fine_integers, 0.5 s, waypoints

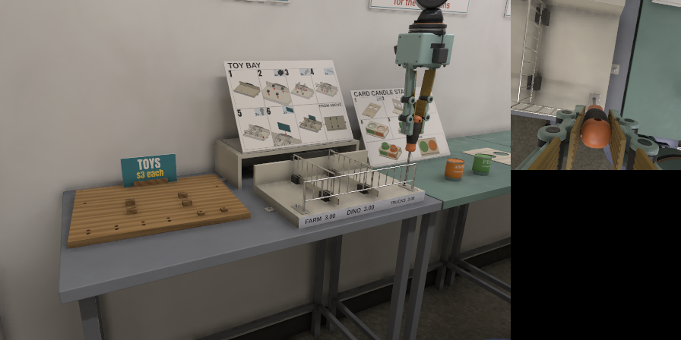R 343 -340 212, 0 -1 -100, -100 -2 0, 31. Base. Camera 1182 393 411, -41 -86 -31, -90 43 0
34282,-33969,21181,22393,-21982,117,3074,0,0,0

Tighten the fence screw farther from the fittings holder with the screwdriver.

34228,-33679,20975,11750,-29179,-8,2186,-12,1,0
